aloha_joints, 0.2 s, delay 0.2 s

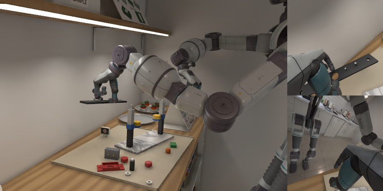R joints 104 39 -105 113 122 -61 -74, 476 -17 1032, 0 0 -100, -69 72 0, 17, tips 22 32 153, 23 84 154, 9 54 92. L joints 56 38 -21 86 46 -79 4, 821 362 1051, 0 -2 -100, -98 21 0, 20, tips 24 -30 134, 26 -84 136, 9 -56 79. Torso joints 544. Base. Camera 303 1468 1327, 28 -94 -19, -95 -30 5
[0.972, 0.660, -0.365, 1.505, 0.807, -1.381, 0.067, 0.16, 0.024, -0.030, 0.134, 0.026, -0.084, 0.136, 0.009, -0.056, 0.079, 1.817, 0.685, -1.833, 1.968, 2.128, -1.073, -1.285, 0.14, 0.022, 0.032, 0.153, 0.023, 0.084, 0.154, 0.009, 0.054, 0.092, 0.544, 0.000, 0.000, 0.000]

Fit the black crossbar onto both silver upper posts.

[0.886, 0.668, -0.345, 1.744, 0.859, -1.488, 0.193, 0.04, 0.025, -0.040, 0.130, 0.028, -0.074, 0.132, 0.009, -0.056, 0.079, 1.818, 0.685, -1.833, 1.969, 2.127, -1.073, -1.284, 0.14, 0.022, 0.032, 0.153, 0.023, 0.085, 0.154, 0.009, 0.054, 0.092, 0.544, 0.000, 0.000, 0.000]
